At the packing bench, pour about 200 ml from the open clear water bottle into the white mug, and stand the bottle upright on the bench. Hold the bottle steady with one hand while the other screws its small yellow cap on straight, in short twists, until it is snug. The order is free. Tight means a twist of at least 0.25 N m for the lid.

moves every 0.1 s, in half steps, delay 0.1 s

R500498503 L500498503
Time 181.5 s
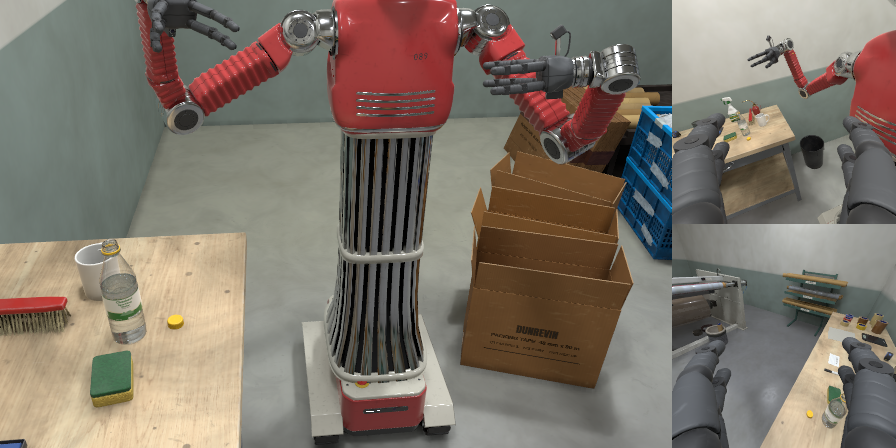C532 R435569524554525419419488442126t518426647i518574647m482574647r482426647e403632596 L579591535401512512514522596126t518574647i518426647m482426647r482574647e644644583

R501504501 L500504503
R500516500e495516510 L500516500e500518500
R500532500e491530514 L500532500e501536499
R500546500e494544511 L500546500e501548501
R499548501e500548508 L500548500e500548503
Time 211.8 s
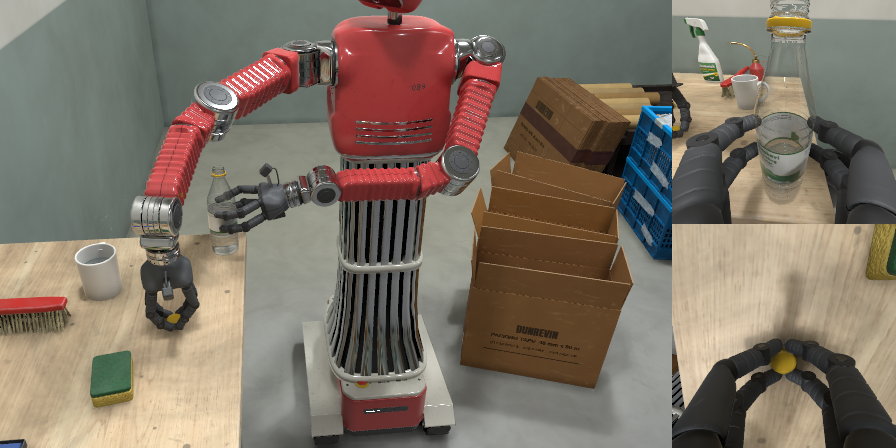C532 R421691467500600500405500470000t520492645i518508645m482508645r482490645e434614547 L437671534404523485484500599050t518533646i518467646m482466646r482534646e572658566

R501472504m500481491
R502448509501500499500
R502420514
R503398519
R506392530
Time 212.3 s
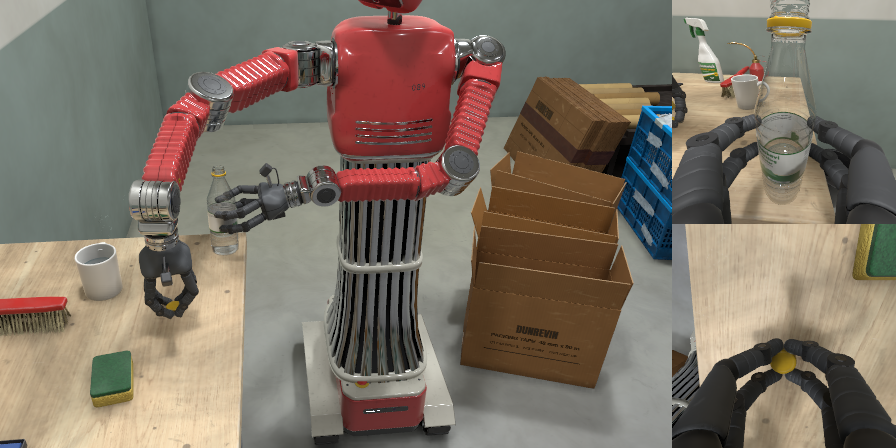C532 R422679469500600500405500470000t520493645i518508645m482508645r482490645e428604551 L437671534404522485484500599050t518533646i518467646m482466646r482534646e572658566

R508396541e454436547
R511406554e450440556
R514412566e447450561
R516420574e447462567
R519428580
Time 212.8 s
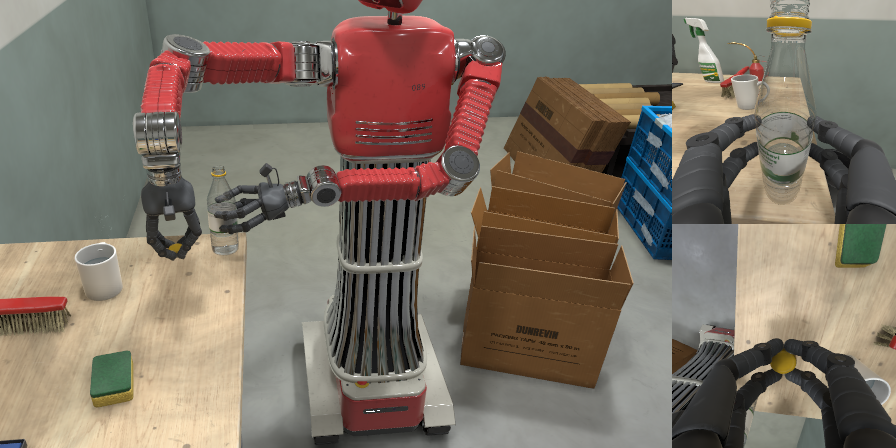C532 R425653483500600500405500470000t520493645i518508645m482508645r482490645e414590566 L437671534404523485484500599050t518533646i518467646m482466646r482534646e572658566

R518434586
R520434587
R518438589
R519442590
R521452595501500499500
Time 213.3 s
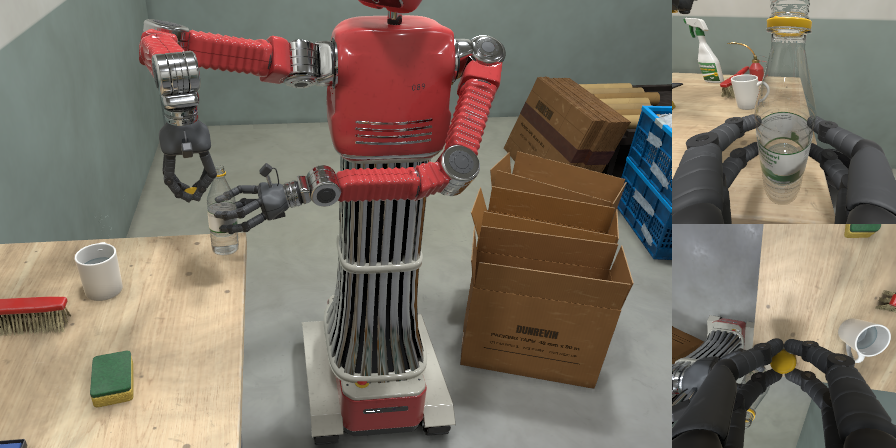C532 R430636506500600500405500470000t520493645i518508645m482508645r482490645e401589584 L437671534404523485484500599050t518533646i518467646m482466646r482534646e572658566

R522462599e467518559
R519484593
R520502585
R514508560
R508504539
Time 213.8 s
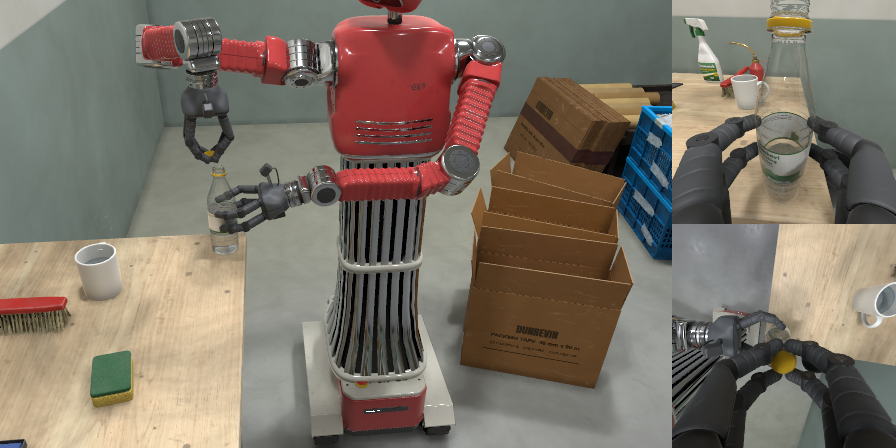C532 R436631530500600499405500470000t520493645i518508645m482508645r482490645e394596598 L437671534404523485484500599050t518533646i518467646m482466646r482534646e572658566

R505502520
hold
hold
hold
hold
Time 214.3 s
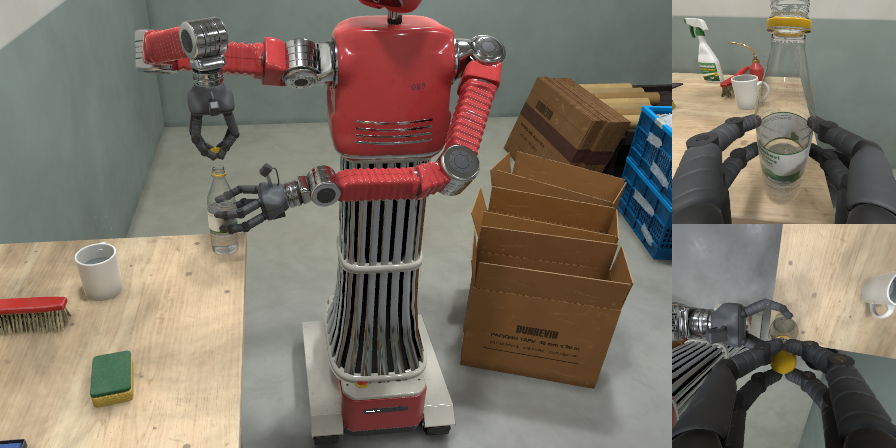C532 R436632534500600500405501470000t520493645i518508645m482508645r482490645e393598599 L437671534404523485484500599050t518533646i518467646m482466646r482534646e572658566

R500504503
R500514503
R500522503499500501500
R501522504
R501520504
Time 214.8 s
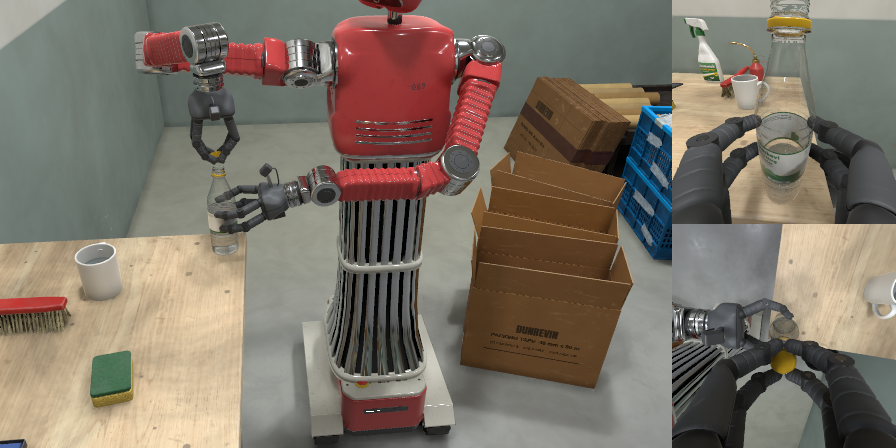C532 R436635534500600500405500470000t520493645i518508645m482508645r482490645e393600600 L437671534404523485484500599050t518533646i518467646m482466646r482534646e572658566

R500514503
R499510501
R500508500
R501504501
hold
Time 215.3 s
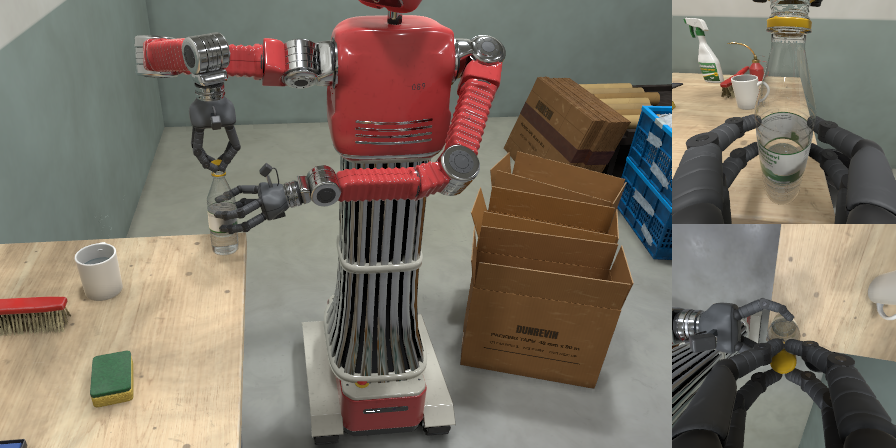C532 R436639534500600500405500470000t520493645i518508645m482508645r482490645e392601600 L437671534404523485484500599050t518533646i518467646m482466646r482534646e572658566

R500500503
hold
hold
R500496500
hold
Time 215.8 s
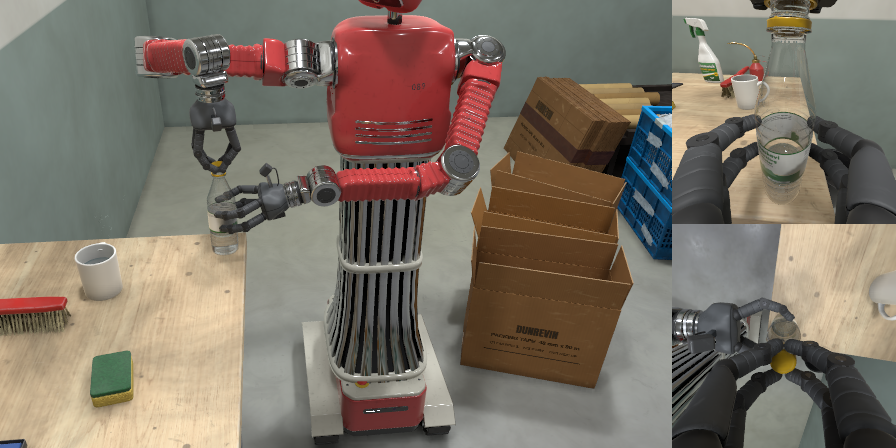C532 R436640534500600500405500470000t520493645i518508645m482508645r482490645e392601600 L437671534404523485484500599050t518533646i518467646m482466646r482534646e572658566

R501500501500508500500
R500504503500520500500
R500502503500552500500
R500500500500582500500t499512494i500483491m500482491r500517492
R500498500500594500500
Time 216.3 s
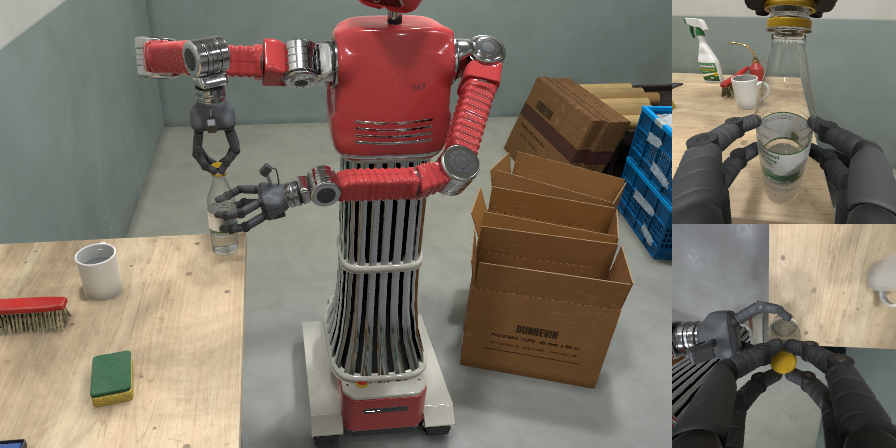C532 R436641534500600500401500490000t520493645i518508645m482508645r482490645e392601600 L437671534404523485484500599050t518533646i518467646m482466646r482534646e572658566

R500498500500598500500e500496503
R501498501500600500500
R501498501500598500500
R501498501500598500500
R499498501500598500500
